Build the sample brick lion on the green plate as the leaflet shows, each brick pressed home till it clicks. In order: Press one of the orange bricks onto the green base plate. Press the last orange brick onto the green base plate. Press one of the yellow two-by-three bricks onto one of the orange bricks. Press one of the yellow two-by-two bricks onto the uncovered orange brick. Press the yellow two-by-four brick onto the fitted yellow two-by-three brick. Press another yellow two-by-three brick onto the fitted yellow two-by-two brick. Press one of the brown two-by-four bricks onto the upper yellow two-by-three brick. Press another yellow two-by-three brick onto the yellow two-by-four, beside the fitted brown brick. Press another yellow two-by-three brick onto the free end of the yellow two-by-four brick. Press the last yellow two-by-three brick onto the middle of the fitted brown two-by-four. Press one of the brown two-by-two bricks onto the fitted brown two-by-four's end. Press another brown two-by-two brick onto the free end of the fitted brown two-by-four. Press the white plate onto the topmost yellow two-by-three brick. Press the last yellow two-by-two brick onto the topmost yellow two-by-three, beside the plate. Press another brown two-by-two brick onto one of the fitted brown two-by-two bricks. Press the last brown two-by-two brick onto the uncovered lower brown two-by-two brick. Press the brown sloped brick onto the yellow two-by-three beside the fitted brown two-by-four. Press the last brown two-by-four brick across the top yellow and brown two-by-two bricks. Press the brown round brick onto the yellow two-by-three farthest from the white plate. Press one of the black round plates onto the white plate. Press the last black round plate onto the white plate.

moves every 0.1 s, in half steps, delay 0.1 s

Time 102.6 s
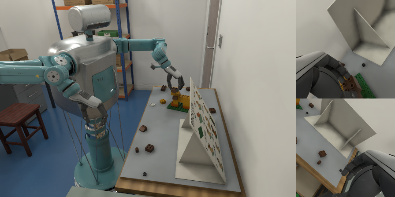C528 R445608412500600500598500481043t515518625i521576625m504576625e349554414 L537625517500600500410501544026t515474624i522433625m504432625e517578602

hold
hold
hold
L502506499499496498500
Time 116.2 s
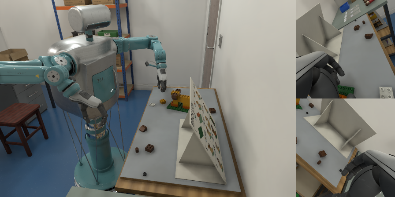C528 R445608412500600500598500481043t515518625i521576625m504576625e349554414 L515635530490599498483500599026t516481609i516425609m506456573e506578626

L473532498500554507500t501493496i501506496m500500498e515508476
L475532497500554507500t500500499i500500499m500500501
L477530498500550504500
L480528499502544503500t500504500
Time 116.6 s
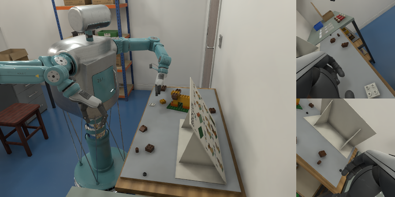C528 R445608412500600500598500481043t515518625i521576625m504576625e349554414 L509641530485599503521500598025t516480607i516425607m506456574e509581620

L484530498502532503500
L490534499501518502500
L496528500500508500500
L498514501
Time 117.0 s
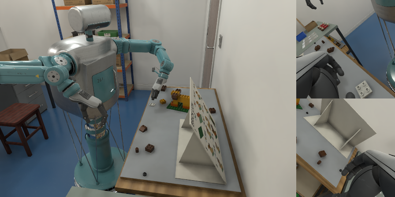C528 R445608412500600500598500481043t515518625i521576625m504576625e349554414 L507648530484599506537500593027t516482606i516424607m506456575e511585616

L500504500
hold
hold
L489516502501500502500
L480532506
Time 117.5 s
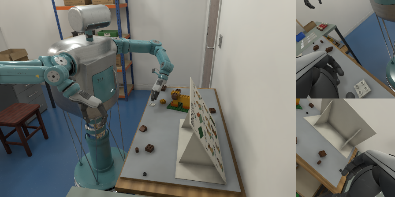C528 R445608412500600500598500481043t515518625i521576625m504576625e349554414 L507649530484599506537500593027t516482606i516424607m506456575e510585616

L483544506
L493546504
L498540501
L499530498
